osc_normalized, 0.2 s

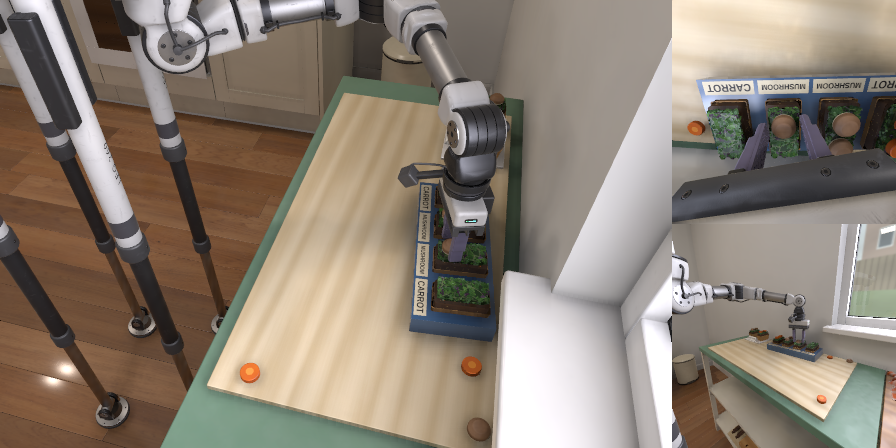R 715 -246 897, 1 -1 -100, -9 100 -1, 42. Base. Camera 547 -846 1545, -3 70 -71, 100 4 0

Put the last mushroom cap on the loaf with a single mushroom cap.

[-0.028, 0.000, 0.206, -0.016, 0.069, 0.181, 0.18, 0.000, 0.000, 0.000]
